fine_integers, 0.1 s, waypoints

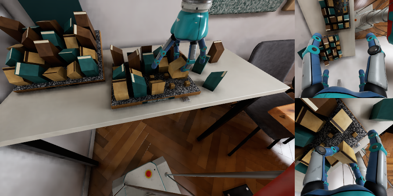R 367 -231 117, 1 -1 -100, -98 20 -1, 38, tips 0 -25 122, 76 0 122, 0 26 122, -82 0 119. L 448 15 516, 0 0 -100, -89 -45 0, 126, tips 0 73 123, 73 0 123, 0 -73 123, -73 0 123. Base. Head -23 50. Camera 147 -30 282, 59 -25 -77, -39 -92 0
36699,-23125,11678,19845,-24339,235,3755,0,-2488,12222,7600,0,12159,0,2607,12213,-8186,0,11935,44850,1452,51560,26755,-16454,22,12610,0,7273,12311,7280,0,12308,0,-7281,12308,-7281,0,12308,0,0,0,-3974,8713

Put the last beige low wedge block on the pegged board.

36364,-22682,9713,19676,-24498,169,2306,0,-289,11122,7590,0,12200,0,-495,10512,-8061,0,12019,44857,1419,51565,26774,-16426,14,12610,0,7274,12311,7281,0,12307,0,-7280,12308,-7280,0,12308,-5,0,1,-3955,8699
